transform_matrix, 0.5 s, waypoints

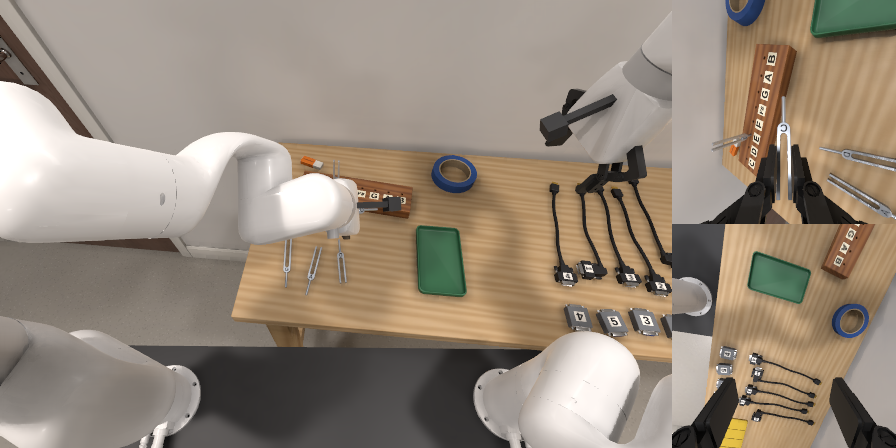R 362 -371 1096, 5 8 -100, 98 19 7, 89. L 392 -21 922, 55 -20 -81, -83 -7 -55, 14. Camera -31 1 1495, 56 1 -83, 1 -100 0
right matrix: -0.193 0.980 0.053 0.362 0.979 0.189 0.080 -0.371 0.069 0.067 -0.995 1.096; gripper: 0.089
left matrix: -0.053 -0.833 0.550 0.392 -0.977 -0.071 -0.202 -0.021 0.207 -0.548 -0.810 0.922; gripper: 0.014

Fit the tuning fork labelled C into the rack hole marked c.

left matrix: -0.454 -0.637 0.622 0.437 -0.863 0.488 -0.130 0.011 -0.221 -0.596 -0.772 0.931; gripper: 0.000
